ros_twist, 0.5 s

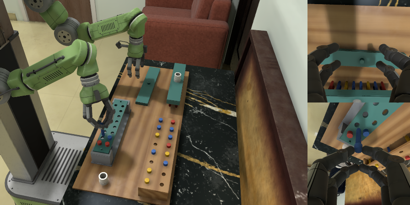R 400 -185 878, 28 -33 -90, 77 64 1, 11, tips 18 -14 146, 18 13 146, -18 7 143, -18 -7 143. L 426 223 823, 0 0 -100, 0 100 0, 71, tips 18 43 146, 18 -43 146, -18 -43 146, -18 43 146. Base. Camera 668 -792 1597, -11 72 -69, 98 18 4

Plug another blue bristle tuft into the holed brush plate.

right_twist: {linear: {x: -0.009, y: 0.002, z: -0.011}, angular: {x: 0.00, y: 0.00, z: 0.00}}
right_gripper: {position: 0.000}
right_thumb: {thumb_x: 0.000, thumb_y: 0.000, thumb_z: 0.000}
right_index: {index_x: 0.000, index_y: 0.000, index_z: 0.000}
right_middle: {middle_x: 0.000, middle_y: 0.000, middle_z: 0.000}
right_ring: {ring_x: 0.000, ring_y: 0.000, ring_z: 0.000}
left_twist: {linear: {x: 0.000, y: 0.000, z: 0.000}, angular: {x: 0.00, y: 0.00, z: 0.00}}
left_gripper: {position: 0.071}
left_thumb: {thumb_x: 0.000, thumb_y: 0.000, thumb_z: 0.000}
left_index: {index_x: 0.000, index_y: 0.000, index_z: 0.000}
left_middle: {middle_x: 0.000, middle_y: 0.000, middle_z: 0.000}
left_ring: {ring_x: 0.000, ring_y: 0.000, ring_z: 0.000}
cmd_vel: {linear: {x: 0.000, y: 0.000}, angular: {z: 0.000}}
